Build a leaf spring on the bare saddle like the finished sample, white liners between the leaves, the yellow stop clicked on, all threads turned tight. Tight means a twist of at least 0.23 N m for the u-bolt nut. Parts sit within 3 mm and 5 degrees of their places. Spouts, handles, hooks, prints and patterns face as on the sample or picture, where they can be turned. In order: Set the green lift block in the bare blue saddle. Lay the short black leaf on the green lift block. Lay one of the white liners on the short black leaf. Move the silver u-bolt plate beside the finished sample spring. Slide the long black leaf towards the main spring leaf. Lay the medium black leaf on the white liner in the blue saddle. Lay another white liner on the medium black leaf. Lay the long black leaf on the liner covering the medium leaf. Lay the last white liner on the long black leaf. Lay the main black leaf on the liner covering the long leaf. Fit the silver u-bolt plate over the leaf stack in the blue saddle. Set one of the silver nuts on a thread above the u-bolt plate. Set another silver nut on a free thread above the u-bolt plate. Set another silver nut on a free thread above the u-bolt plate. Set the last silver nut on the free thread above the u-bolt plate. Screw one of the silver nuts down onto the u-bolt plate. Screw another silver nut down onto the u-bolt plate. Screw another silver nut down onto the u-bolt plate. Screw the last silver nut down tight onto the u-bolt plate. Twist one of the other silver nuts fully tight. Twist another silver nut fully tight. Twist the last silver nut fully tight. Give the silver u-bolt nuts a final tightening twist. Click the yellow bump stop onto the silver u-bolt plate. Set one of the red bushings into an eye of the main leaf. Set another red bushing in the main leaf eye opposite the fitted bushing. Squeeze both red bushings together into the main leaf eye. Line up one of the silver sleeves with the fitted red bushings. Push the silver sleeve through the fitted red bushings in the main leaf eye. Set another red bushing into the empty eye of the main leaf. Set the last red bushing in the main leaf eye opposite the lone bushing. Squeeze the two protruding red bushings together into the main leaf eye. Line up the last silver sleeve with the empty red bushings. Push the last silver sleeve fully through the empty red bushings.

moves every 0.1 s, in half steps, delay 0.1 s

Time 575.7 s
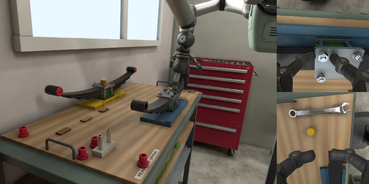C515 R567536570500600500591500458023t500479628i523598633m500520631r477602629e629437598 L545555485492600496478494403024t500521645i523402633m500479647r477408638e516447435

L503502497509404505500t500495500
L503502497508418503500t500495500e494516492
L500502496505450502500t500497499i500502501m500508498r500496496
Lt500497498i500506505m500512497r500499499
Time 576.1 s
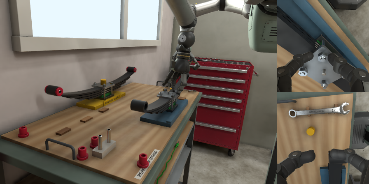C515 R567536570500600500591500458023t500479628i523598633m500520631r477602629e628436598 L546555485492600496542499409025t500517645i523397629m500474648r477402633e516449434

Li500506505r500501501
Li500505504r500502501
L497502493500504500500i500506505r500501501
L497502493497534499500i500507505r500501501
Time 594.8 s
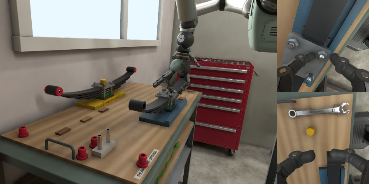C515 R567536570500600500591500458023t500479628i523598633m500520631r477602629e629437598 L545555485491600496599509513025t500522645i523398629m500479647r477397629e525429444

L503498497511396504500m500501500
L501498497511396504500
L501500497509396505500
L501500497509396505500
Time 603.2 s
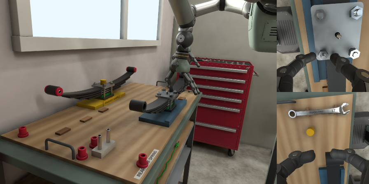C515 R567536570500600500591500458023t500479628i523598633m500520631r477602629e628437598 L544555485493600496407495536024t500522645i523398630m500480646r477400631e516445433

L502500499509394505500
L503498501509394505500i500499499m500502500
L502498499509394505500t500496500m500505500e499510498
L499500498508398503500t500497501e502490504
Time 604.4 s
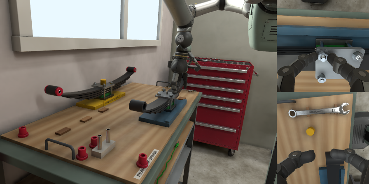C515 R567536570500600500591500458023t500479628i523598633m500520631r477602629e629437598 L544555485494600497456494410015t500517645i523404634m500484646r477405635e515449432

L500500496500508500500i500506504
L501500497497538499500i500505503r500502501
L501500497495570498500i500504503r500502501
L500500496492592497500
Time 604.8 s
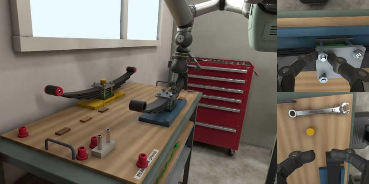C515 R567536570500600500591500458023t500479628i523598633m500520631r477602629e629437598 L544555485494600497439494421016t500517645i523411639m500484647r477411639e516448432

L500500496492602497500i500502501r500503501e509478514
L500500496492604497500i500501500r500502501
L500502496492604497500
L500502496492604497500i500501500e509478516
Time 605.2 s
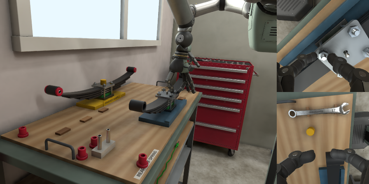C515 R567536570500600500591500458023t500479628i523598633m500520631r477602629e629437598 L544555485493600497403493475017t500517645i523413641m500482647r477413640e517444434

L499500498492606497500i500501500
L500500500492606497500
L502500499492606497500i500499500m500506498
L502500499492604497500i500499500
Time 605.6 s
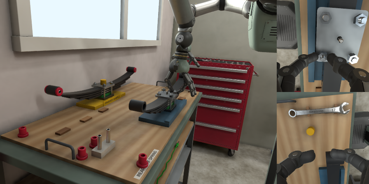C515 R567536570500600500591500458023t500479628i523598633m500520631r477602629e629437598 L544555485493600496420497560015t500516644i523414641m500484647r477413640e519439437

L499500498492604497500e511476515
L498502496492604497500
L494502496492604497500
L489500496492606497500
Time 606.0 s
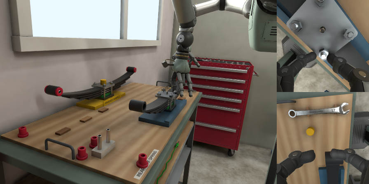C515 R567536570500600500591500458023t500479628i523598633m500520631r477602629e628437598 L546555485494600496486503599018t500516644i523413641m500480648r477413640e521434440

L482500499493606499500e516472515
L478498504496606500500
L474498510496606502500m500507498
L471496518498604501500t500499500e507490506
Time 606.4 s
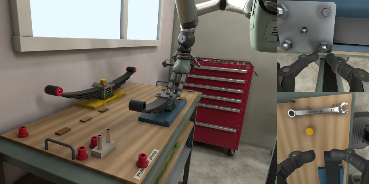C515 R567536570500600500591500458023t500479628i523598633m500520631r477602629e628437598 L548555482495600494561507579009t500514644i523413641m500487645r477413640e524429442

L486500509495606498500e500498500
L497500503495608498500t500499500i500496498m500501500r500495497e505494506
L501500502495604498500t500502500i500489492m500497500r500489493
L504500498492594497500t500505500i500487491m500494501
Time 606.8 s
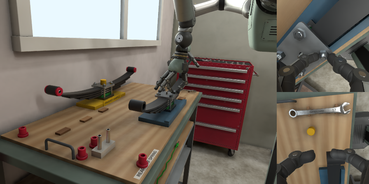C515 R566536570500600500591500458023t500479628i523598633m500520631r477602629e628437598 L544555485493600497599507511013t500517645i523410639m500486646r477411639e525427443

L503500497495578498500i500489492m500494501r500489491
L501500497497544499500m500495501r500493494
Lm500497500
L501500497500502500500i500499499
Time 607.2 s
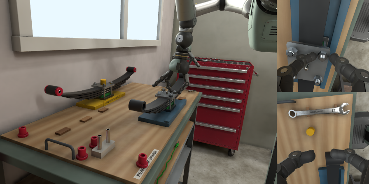C515 R567536570500600500591500458023t500479628i523598633m500520631r477602629e629437598 L544555485493600497594506465023t500521645i523399630m500481646r477399630e527425445

Li500498498
hold
L501496497502492499500m500499501
L501490497503462501500
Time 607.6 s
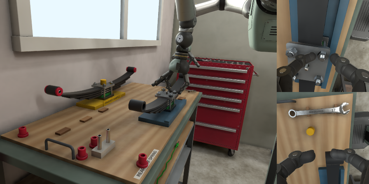C515 R567536570500600500591500458023t500479628i523598633m500520631r477602629e629437598 L544555485493600497594506466025t500522645i523399631m500480646r477397629e527425445

L501482497504430500500e493502485
L501480497507410501500m500501500e492504482
L501482497505400502500e490506483
L501486497505396502500e485514483
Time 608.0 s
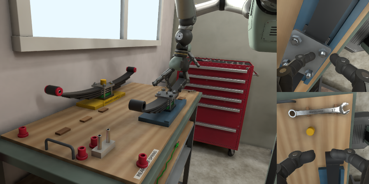C515 R567536570500600500591500458023t500479628i523598633m500520631r477602629e629437598 L544552485494600496598507520025t500522645i523399631m500479647r477397629e525426441

L500488500506398504500e486516484
L499492498506398504500
L497494499505396502500
L490496502503394503500
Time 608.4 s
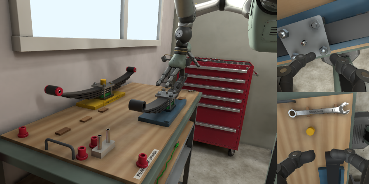C515 R567536570500600500591500458023t500479628i523598633m500520631r477602629e629437598 L544550485495600496555506584025t500522645i523399631m500479647r477397629e522430437

L485498505503396503500
L481500507504396505500e489522490
L477500508504396505500e492518493
L475498507503398505500
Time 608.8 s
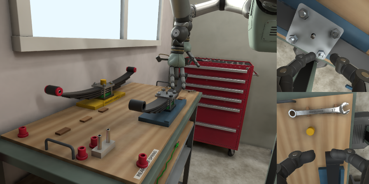C515 R567536570500600500591500458023t500479628i523598633m500520631r477602629e629437598 L540549487497600495477504597025t500522645i523399631m500479647r477397629e519434434

L476498509502398504500
L476498509502398504500
L475498507503396505500
L478498506503398505500e494522496
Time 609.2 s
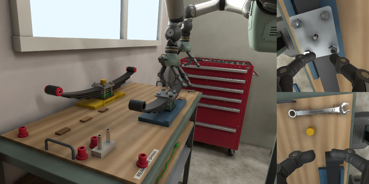C515 R567536570500600500591500458023t500479628i523598633m500520631r477602629e629437598 L534549489499600494415502553025t500522645i523399631m500479647r477397629e517440432

L485500505503398505500e495522498
L490500502501396506500e495526498
L496502500500396504500e498516501
L499506498501396506500e503500505
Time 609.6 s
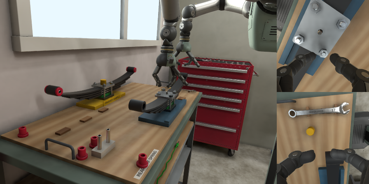C515 R567536570500600500591500458023t500479628i523598633m500520631r477602629e629437598 L531549491500600493403498477025t500522645i523399631m500479647r477397629e516444432

L501508497501396506500t500498500i500498498m500503500
L501512497500398504500t500495500m500506500
L501516497498396505500e498516505
L500518496498406505500t500495500i500498498m500506500e502504510
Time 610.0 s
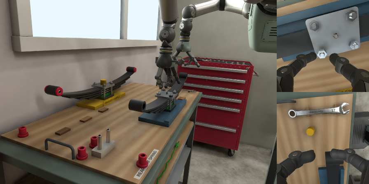C515 R567536570500600500591500458023t500479628i523598633m500520631r477602629e629437598 L531552491502600493448495415019t500519645i523399631m500483647r477397629e516447432

L501516497498424505500t500495500m500501499
L503510497499456503500t500499499i500498498m500505498r500501501
L500504496501486502500t500497498i500501500m500507497r500505504
L500502496i500503502m500507498r500506505
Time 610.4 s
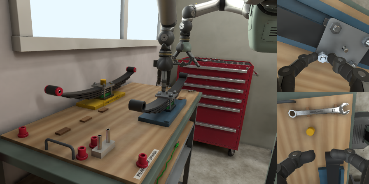C515 R567536570500600500591500458023t500479628i523598633m500520631r477602629e629437598 L531555491502600492492492401015t500517645i523400632m500485646r477398629e515449432

Li500503503r500506505
L500500496500508500500i500502501r500506505
L500500496501538497500r500506505
L500500496499570494500i500501501
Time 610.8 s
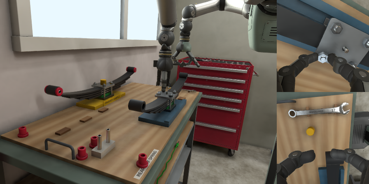C515 R567536570500600500591500458023t500479628i523598633m500520631r477602629e629437598 L531555491502600493487493401014t500517644i523406636m500486646r477405636e515449432

L500500496501590493500i500505503m500505499r500501501e507480515
L500500496501600493500
L500500496501602493500i500502502r500499499
L501500497500602491500i500503502e509476516
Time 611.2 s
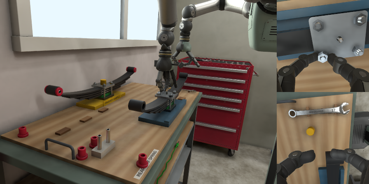C515 R567536570500600500591500458023t500479628i523598633m500520631r477602629e629437598 L531555491502600492427496432014t500517644i523411639m500485646r477407637e517444434

L501500497500604491500
L501500497501604493500i500501500
L501500497503602492500i500501500e511474515
L501500497503602492500
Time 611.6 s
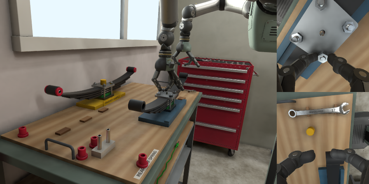C515 R567536570500600500591500458023t500479628i523598633m500520631r477602629e629437598 L531555491502600492400502504014t500516644i523412640m500485646r477410639e519438437

L501500497501602493500
L501498497501604493500e503496507
L501498497501602493500
L501500497502602490500e500502500
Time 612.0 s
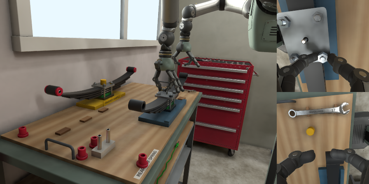C515 R567536570500600500591500458023t500479628i523598633m500520631r477602629e629437598 L531555491502600492431507572014t500516644i523413640m500485646r477410639e520435439

L501500497500602491500
L501498497501602493500e498506501
L501498497503602492500
L500500496503602492500e499502498
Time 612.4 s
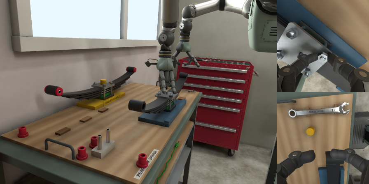C515 R567536570500600500591500458023t500479628i523598633m500520631r477602629e629437598 L531555491502600492503508600014t500517644i523412640m500485647r477410639e520435439

L501498497501602493500e501500502
L501498497501602493500e498506501
L501498497501600493500e498504501
L501498497500602491500m500504499r500497498e501500502
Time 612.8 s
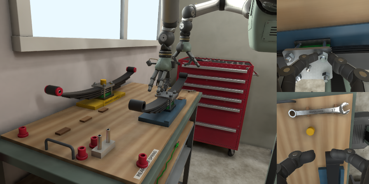C515 R567536570500600500591500458023t500479628i523598633m500520631r477602629e629437598 L531555491502600492572504569014t500517644i523412640m500486646r477410639e520435439

L502500495500602491500t500498500m500501500r500499499
L501500497503600492500t500501500m500499500r500501500
L501500497503594492500r500501501
L501500497502576495500m500499500r500502502
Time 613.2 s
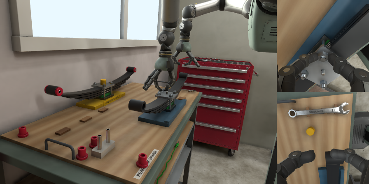C515 R567536570500600500591500458023t500479628i523598633m500520631r477602629e629437598 L530555491502600493600498500016t500518644i523412640m500485646r477411639e522432440

L501500497501542497500t500501500m500498500
Lt500502499m500497500r500501500
L501498497500502500500r500499499
L501498497t500502500r500497498
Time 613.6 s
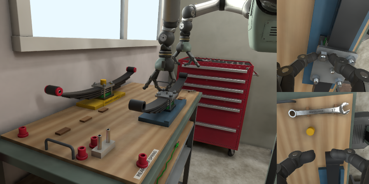C515 R567536570500600500591500458023t500479628i523598633m500520631r477602629e629437598 L531555491502600493596496473020t500520644i523412640m500483646r477414642e523430441

Li500497498m500498500r500493495
L501500497500490500500i500491494r500492495
L501500497499460503500i500490493r500488491
L501498497500428504500i500491493r500491493
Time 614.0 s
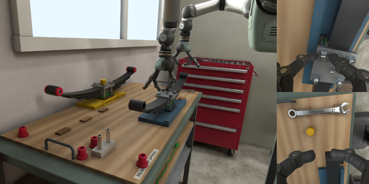C515 R567536570500600500591500458023t500479628i523598633m500520631r477602629e629437598 L531555491502600492598496480023t500521644i523407637m500481646r477410639e522432441

L501498497499406507500t500500501i500493495r500494495
L501500497498396510500r500494495
L503500497500394509500t500500501i500497498e490526492
L501500497500392509500r500496497
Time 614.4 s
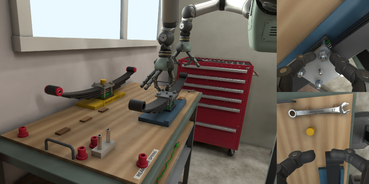C515 R567536570500600500591500458023t500479628i523598633m500520631r477602629e629437598 L531555491502600492587502550023t500521645i523398630m500480646r477400632e519437437

L501500497498392510500t500501500
L503500497497392508500
L501498497500390509500
L501498497500392509500r500499499
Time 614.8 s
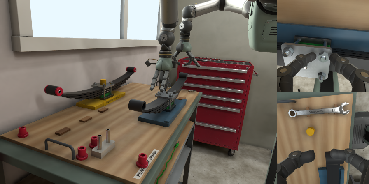C515 R567536570500600500591500458023t500479628i523598633m500520631r477602629e629437598 L530555491502600492522507597024t500522645i523398630m500480646r477399630e517443434

L501500497498392510500e493526494
L501500497498394510500
L501500497500390509500r500498498
L501500497499392507500e499512498
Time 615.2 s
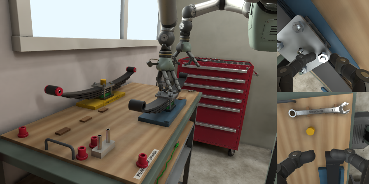C515 R567536570500600500591500458023t500479628i523598633m500520631r477602629e629437598 L531555491502600492443507582024t500522645i523398630m500480646r477399631e515449432

L501498497499392507500e501496502
L502498499498390510500
L501500497498390510500e502498504
L501500497500390509500
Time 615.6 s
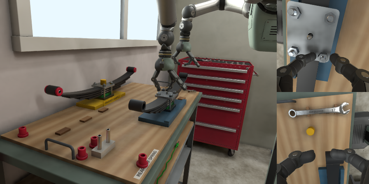C515 R567536570500600500591500458023t500479628i523598633m500520631r477602629e629437598 L531555491502600492401503512024t500522645i523398630m500481646r477399631e516449433

L501500497500392509500m500499501e499504498
L501500497500392509500e502496504
L501500497498392510500
L501500497497392508500m500498501e499500503
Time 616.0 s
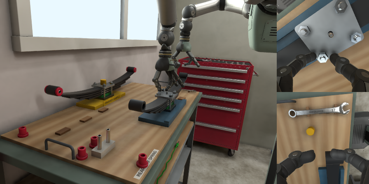C515 R567536570500600500591500458023t500479628i523598633m500520631r477602629e629437598 L531555491502600493424497435023t500522645i523398630m500481646r477399631e515450432

L498500496499392507500e502496504
L501500497500392509500t500498500m500502500r500498498e500502500
L503500497500390509500t500495500m500505500e500506500
L501498497500394509500m500501500e502498504
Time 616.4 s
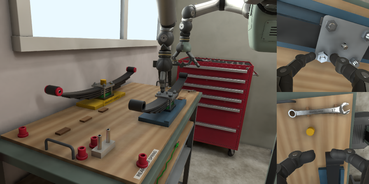C515 R567536570500600500591500458023t500479628i523598633m500520631r477602629e629437598 L531555491502600493497493400023t500521645i523398630m500480647r477400631e515449432

L500500496499404507500t500495500
L500500496499418507500t500499499m500504499r500498498
L500500496500454504500t500497499i500502502m500508498r500501500e502508504
Li500505504r500503502
